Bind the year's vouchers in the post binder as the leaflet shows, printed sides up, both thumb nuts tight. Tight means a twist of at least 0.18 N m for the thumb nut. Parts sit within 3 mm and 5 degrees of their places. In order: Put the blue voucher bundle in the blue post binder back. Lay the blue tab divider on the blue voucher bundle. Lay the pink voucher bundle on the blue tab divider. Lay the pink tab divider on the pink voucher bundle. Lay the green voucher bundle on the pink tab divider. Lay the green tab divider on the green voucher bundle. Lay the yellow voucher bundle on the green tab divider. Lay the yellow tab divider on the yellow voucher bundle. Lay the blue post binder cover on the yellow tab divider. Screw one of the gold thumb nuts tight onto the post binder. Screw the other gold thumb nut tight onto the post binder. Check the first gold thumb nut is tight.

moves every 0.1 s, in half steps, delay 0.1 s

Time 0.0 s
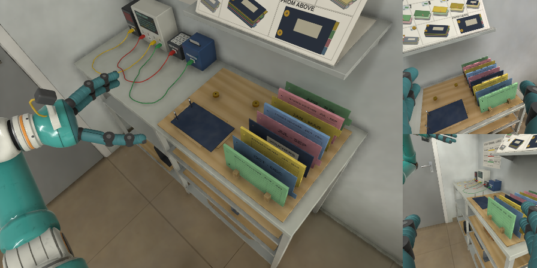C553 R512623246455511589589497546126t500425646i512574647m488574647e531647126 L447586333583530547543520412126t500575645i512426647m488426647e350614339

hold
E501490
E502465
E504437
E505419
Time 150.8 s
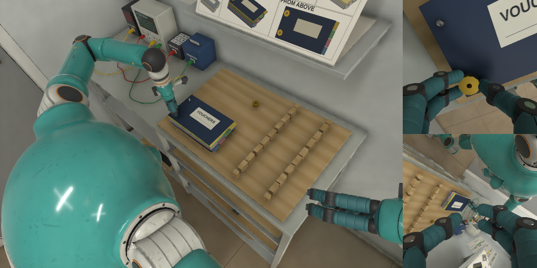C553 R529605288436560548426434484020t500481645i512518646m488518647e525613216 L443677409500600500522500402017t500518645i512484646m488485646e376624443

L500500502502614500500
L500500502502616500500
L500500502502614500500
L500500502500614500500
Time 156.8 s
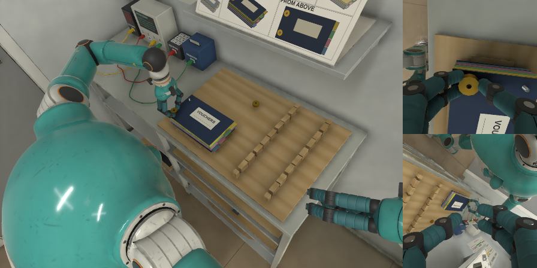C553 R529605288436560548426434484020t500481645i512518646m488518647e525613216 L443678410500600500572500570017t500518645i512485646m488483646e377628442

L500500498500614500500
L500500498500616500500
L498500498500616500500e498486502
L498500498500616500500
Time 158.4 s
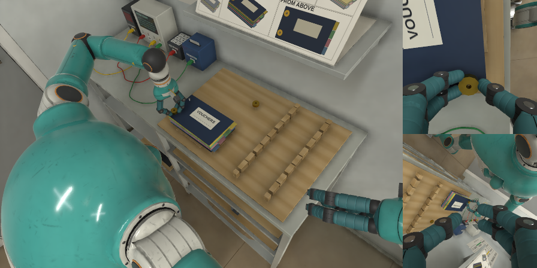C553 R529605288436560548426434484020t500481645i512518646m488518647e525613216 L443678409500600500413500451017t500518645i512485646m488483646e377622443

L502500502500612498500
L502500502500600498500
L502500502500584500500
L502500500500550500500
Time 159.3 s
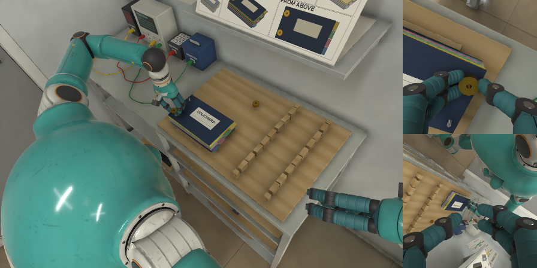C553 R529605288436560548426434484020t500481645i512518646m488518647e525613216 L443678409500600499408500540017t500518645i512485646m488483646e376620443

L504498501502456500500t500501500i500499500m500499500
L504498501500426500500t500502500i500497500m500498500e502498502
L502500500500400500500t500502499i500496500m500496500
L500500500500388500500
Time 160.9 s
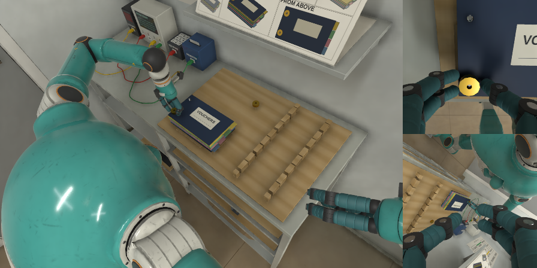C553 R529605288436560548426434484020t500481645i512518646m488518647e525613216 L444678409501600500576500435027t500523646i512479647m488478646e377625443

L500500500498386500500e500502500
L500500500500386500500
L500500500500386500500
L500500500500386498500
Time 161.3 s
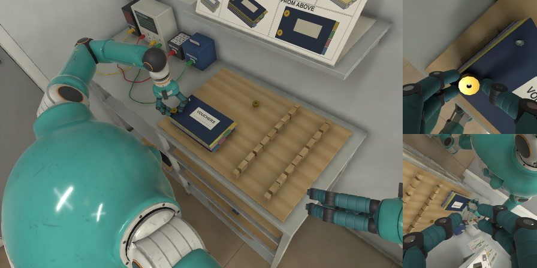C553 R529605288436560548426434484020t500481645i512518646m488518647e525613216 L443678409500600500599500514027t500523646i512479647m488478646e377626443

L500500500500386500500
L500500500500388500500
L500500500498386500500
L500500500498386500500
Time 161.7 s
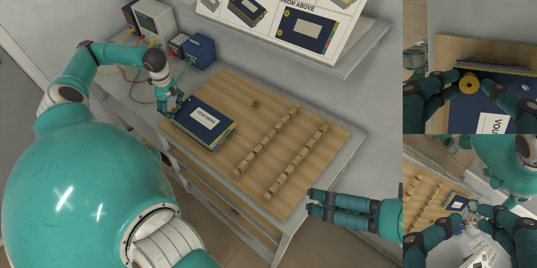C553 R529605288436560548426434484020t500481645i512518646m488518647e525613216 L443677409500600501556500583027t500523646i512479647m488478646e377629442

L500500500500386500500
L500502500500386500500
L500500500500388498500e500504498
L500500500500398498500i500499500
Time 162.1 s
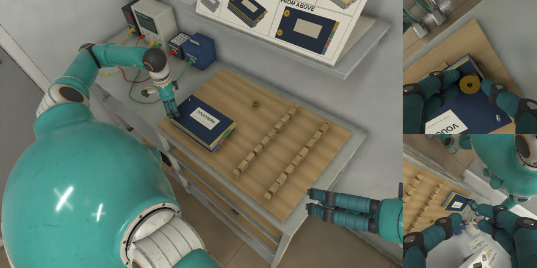C553 R530605288436560548426434484020t500481645i512518646m488518647e525613216 L443678409500600500475500597027t500523646i512479647m488478646e377631442

L500500500500418500500
L500500500500452500500
hold
L500500500500498500500
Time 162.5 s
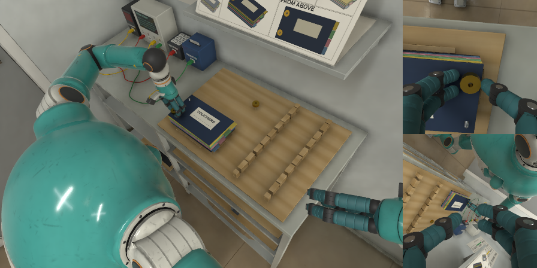C553 R530605288436560548426434484020t500481645i512518646m488518647e525613216 L444677409500600501425500566027t500523646i512478647m488478646e377632441

hold
Lt500495500i500505500m500503501
L498500498498504500500t500494500m500504501
L498500498498510500500t500497500i500505500m500505500
L498500498498518500500t500500499i500506500m500506500
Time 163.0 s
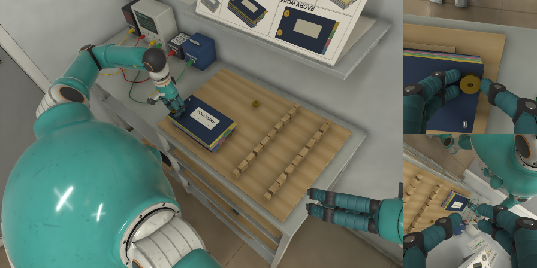C553 R530605288436560548426434484020t500481645i512518646m488518647e525613216 L443677409500600500425500566023t500521646i512481647m488480647e377632441

L500502498500530500500i500501500m500506500
L500502500500560500500m500506499
L500500500500592500500t500493498i500505498m500503498
L498500500500606500500t500483494i500512495m500508496
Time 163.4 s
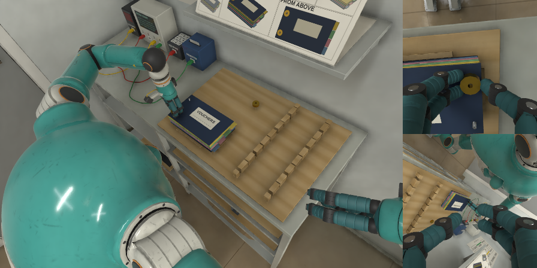C553 R530605288436560548426434484020t500481645i512518646m488518647e525613216 L443678409500600500445501584020t500521646i512483647m488486647e377632441

L498500500502610500500t500475489i500518492m500515493
L498500500502612500500t500473487i500520491m500519491
L500500498500612500500
L498500498500612500500t500475488
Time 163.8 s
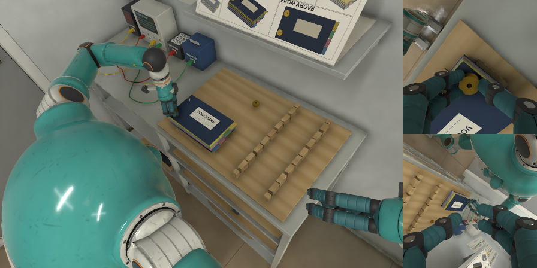C553 R530605288436560548426434484020t500481645i512518646m488518647e525613216 L443678409500600500522500598015t500518645i512485646m488486646e376630442

L498500498500610500500m500518492
L498500500502612500500i500519492e500486502
L498500500502612500500
L498500500500610500500
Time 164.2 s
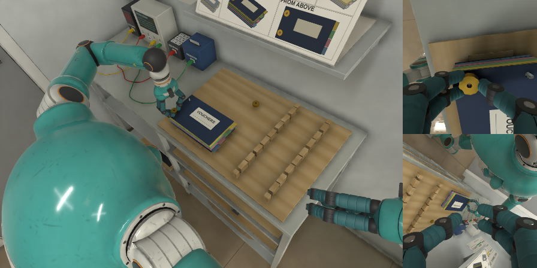C553 R530605288436560548426434484020t500481645i512518646m488518647e525613216 L443678409500600500587500550015t500518645i512486646m488487646e377628442

L498500500500610500500
L498500500500610500500
L498500500500610500500
L498500500500610500500
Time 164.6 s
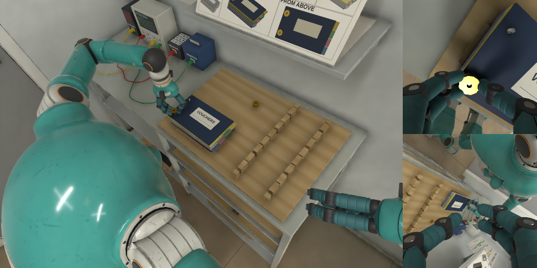C553 R530605288436560548426434484020t500481645i512518646m488518647e525613216 L443678409500600499596500471015t500518645i512486646m488487646e377626443

L500500502502612500500
L500500502502610500500
L500500500500612498500e498486500
L500500502500612500500
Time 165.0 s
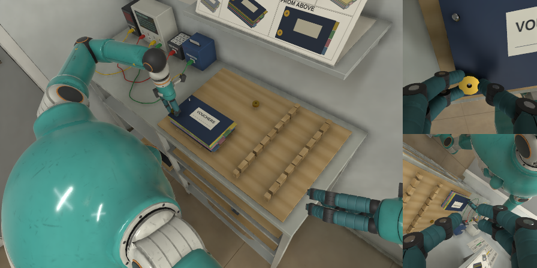C553 R529605288436560548426434484020t500481645i512518646m488518647e525613216 L443678409500600500544500410015t500518645i512485646m488487646e377625443

L500500502500612500500
L500500500500610500500
L502500500500610500500
L502500500500602500500
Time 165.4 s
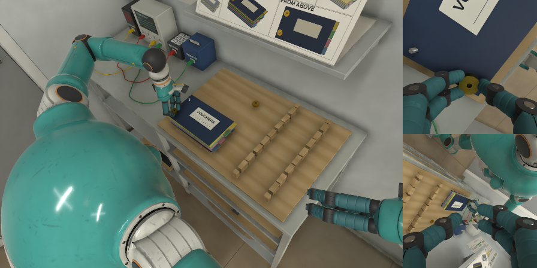C553 R529605288436560548426434484020t500481645i512518646m488518647e525613216 L443678409500600500464500407014t500518645i512485646m488487646e376623443

L502500500500594500500
L502500500500586498500
L502500500500580498500
L502500500500572500500
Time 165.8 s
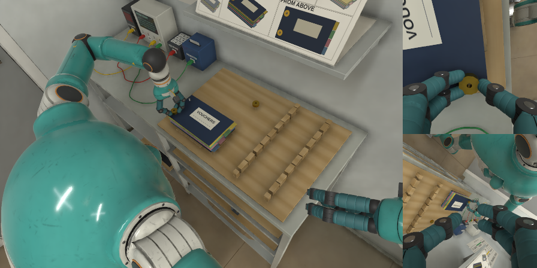C553 R529605288436560548426434484020t500481645i512518646m488518647e525613216 L443678409500600500413500452015t500518645i512485646m488487646e376622443

L502500500500566500500
L502500498500562500500
L502500498500556500500
L502500498500550500500
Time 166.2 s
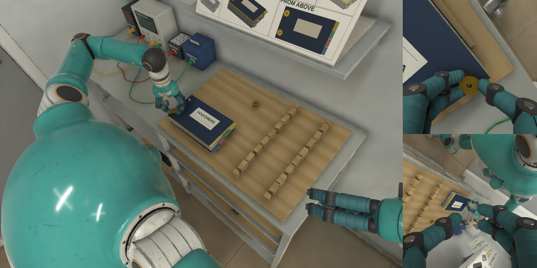C553 R529605288436560548426434484020t500481645i512518646m488518647e525613216 L443678409500600500400500499015t500518645i512485646m488487646e376622443

L502500498500544500500e502492502
L502500498500538500500
L500500498500530500500
L500500498500518500500
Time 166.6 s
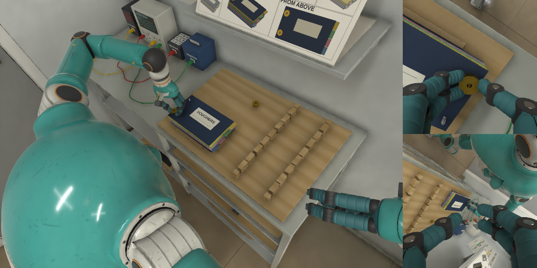C553 R529605288436560548426434484020t500481645i512518646m488518647e525613216 L443678409500600500405500532015t500518645i512485646m488487646e377620443

hold
hold
L502498498500490500500t500481492i500515494m500514495
L501498496500474498500t500493498i500505499m500505499
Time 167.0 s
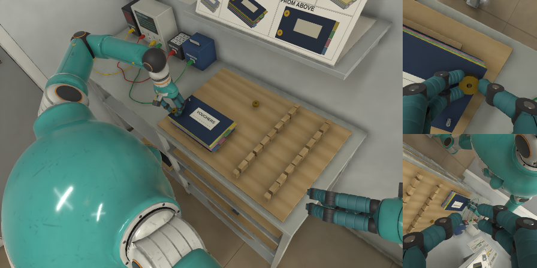C553 R529605288436560548426434484020t500481645i512518646m488518647e525613216 L443678410500600500408500539014t500518645i512485646m488487646e376620443

L501498496500452498500t500501500i500499500m500499500
L502498498498428500500t500502500i500498500m500498500
L502500498498404500500t500503499i500496499m500497499
L500500500500390500500t500503499i500495500m500497499
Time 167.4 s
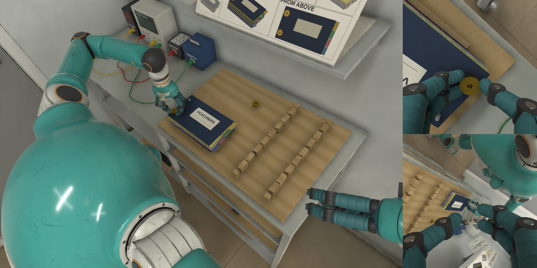C553 R529605288436560548426434484020t500481645i512518646m488518647e525613216 L443678409500600500400500506019t500521646i512484646m488484647e376621443

L500500500500384500500t500504500i500493501m500492500
L500500500498382500500i500494501m500492500
L500500500498382500500t500501500m500495500e500500500
L500500500500382500500
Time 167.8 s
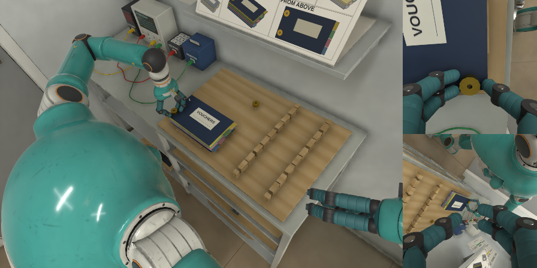C553 R529605288436560548426434484020t500481645i512518646m488518647e525613216 L443678409500600500429500430030t500525645i512478647m488477646e376623443

L500500500500382500500
L500500500498384500500
L498500500498382500500m500500501
L500500500500382500500
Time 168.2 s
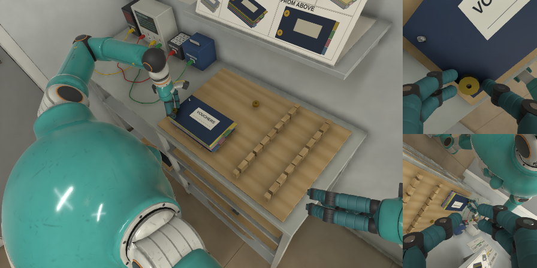C553 R530605288436560548426434484020t500481645i512518646m488518647e525613216 L443678409500600499508499400032t500525645i512476647m488476646e376624443

L500500500500382500500
L500500500498386500500
L500500500498398500500
L500500500500416500500
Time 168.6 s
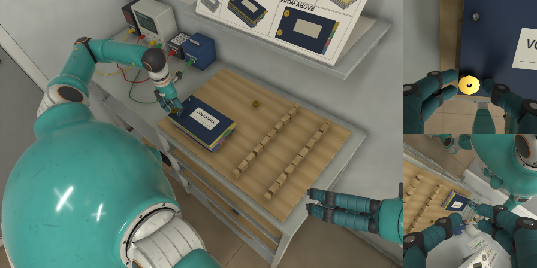C553 R530605288436560548426434484020t500481645i512518646m488518647e525613216 L443678409500600499581499441032t500525645i512476647m488475647e376626443

L500500500500452500500
L500500500500482500500
hold
hold
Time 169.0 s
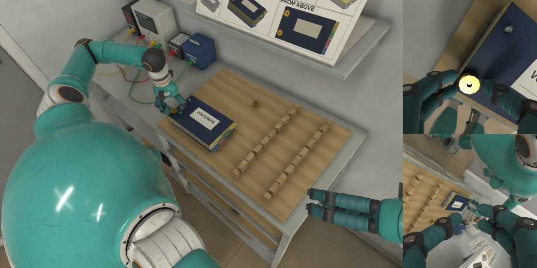C553 R529605288436560548426434484020t500481645i512518646m488518647e525613216 L443678409501600500598499478032t500525645i512476647m488476647e376627442

L502502500500504502500t500497501i500505500m500505500
L502502500500508502500t500496501m500506500
L502502500500510502500i500505500m500506500
L500502500500512500500t500495500i500505500m500506500
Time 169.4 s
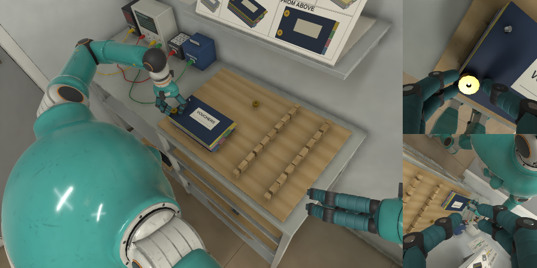C553 R529605288436560548426434484020t500481645i512518646m488518647e525613216 L443678409500600500597500476027t500522646i512479647m488478647e377627443

L500502500500518500500t500494500i500505500m500506500
L500502500500526500500t500494500i500501500m500501500
L500502500500536500500t500498499i500502499m500502499e500490502
L500502500500546500500t500490495i500510496m500509496
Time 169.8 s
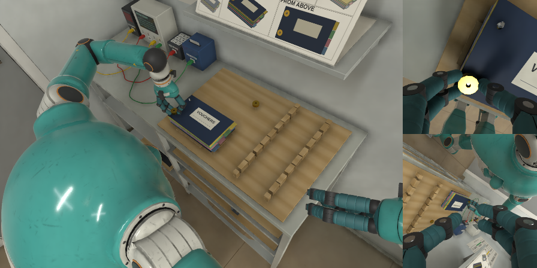C553 R529605288436560548426434484020t500481645i512518646m488518647e525613216 L444678409500600500593500463018t500518646i512482647m488483647e377627443

L498502500500552500500t500481491i500518493m500517493
L500500502500552500500t500474487i500522491m500522491
L500500502500552500500m500520492
L500500502500550500500
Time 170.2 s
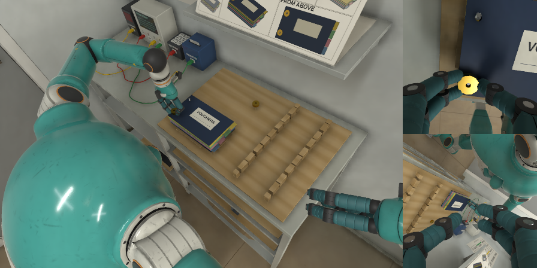C553 R529605288436560548426434484020t500481645i512518646m488518647e525613216 L443678409500600500574500433016t500517645i512484646m488485646e377625443

L502500502502538500500
L502500502502524500500
L502500502500520500500
L500500502500494500500
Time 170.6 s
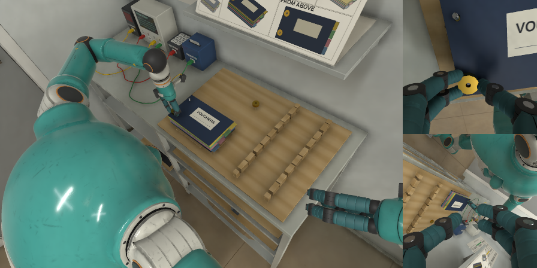C553 R529605288436560548426434484020t500481645i512518646m488518647e525613216 L443678409499600500553501415016t500517645i512483646m488485646e377625443

hold
L502500502
hold
hold
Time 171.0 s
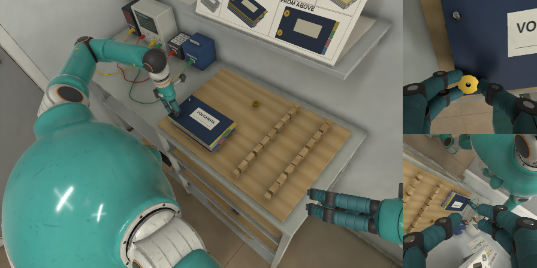C553 R529605288436560548426434484020t500481645i512518646m488518647e525613216 L443678409499600500555501417016t500517645i512483646m488486646e377625443

Lt500484493i500513495m500511496
L502500502500500498500t500497499i500502499m500502499
L502496502500494498500t500501500i500499500m500499500
L500488502500486498500t500502500i500498500m500498500
L500472502500464500500t500503500i500497500m500497500
L504462501500444500500t500506500i500494500m500494500
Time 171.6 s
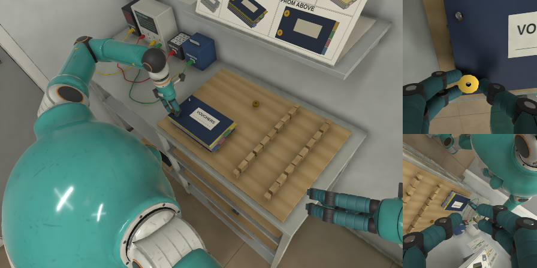C553 R529605288436560548426434484020t500481645i512518646m488518647e525613216 L443677409500600500559500419021t500520646i512481647m488483647e377624443

L523474502498450500500t500514500i500486500m500485500
L545490504498464500500t500513500i500487500m500485500
L573500509500464500500
L596502511500456500500e591510500
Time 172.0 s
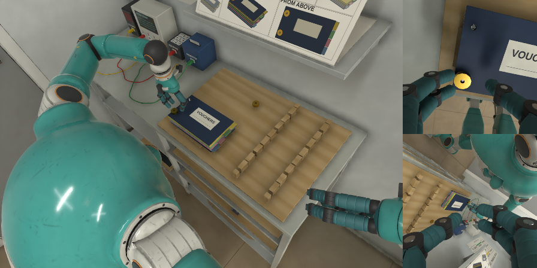C553 R529605288436560548426434484020t500481645i512518646m488518647e525613216 L448672409500600499583500444043t500531646i512470647m488471647e382624444

L606506511500452500500e595498497
L606510513500452500500e592502489
L604512514500452500500
L604512514502450498500
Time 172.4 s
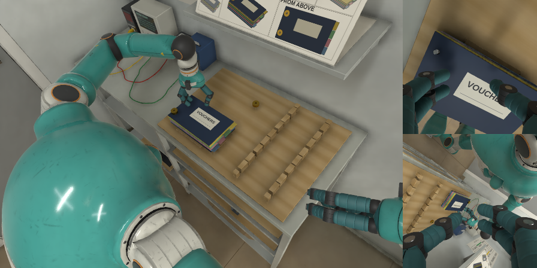C553 R530605288436560548426434484020t500481645i512518646m488518647e525613216 L469673412499600499597500475051t500535646i512466647m488466647e402626442

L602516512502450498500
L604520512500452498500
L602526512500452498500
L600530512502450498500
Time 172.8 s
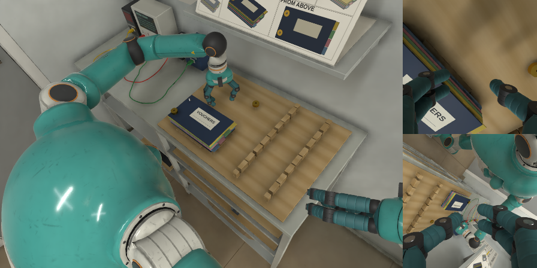C553 R529605288436560548426434484020t500481645i512518646m488518647e525613216 L492676414499600499599501512052t500535646i512466647m488466647e421628436

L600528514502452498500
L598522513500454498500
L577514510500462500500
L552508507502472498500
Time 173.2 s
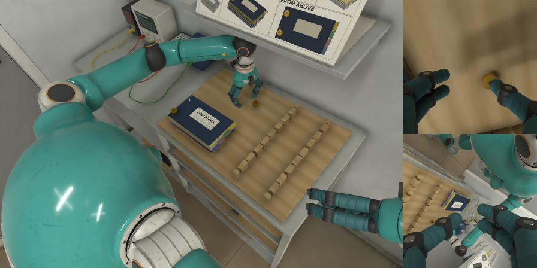C553 R530605288436560548426434484020t500481645i512518646m488518647e525613216 L513682417499600499589501546052t500535646i512466647m488466647e439629425

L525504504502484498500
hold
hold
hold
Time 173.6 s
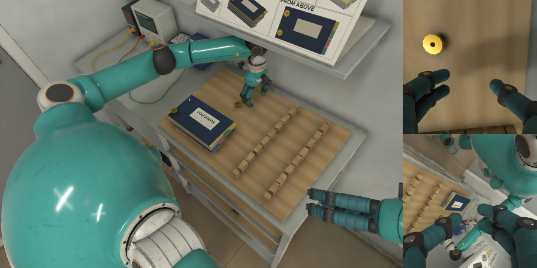C553 R529605288436560548426434484020t500481645i512518646m488518647e525613216 L520683418499600499581501558052t500535646i512466647m488466647e446627419

L482498501
L460498503502500498500
L436496506
L421496504
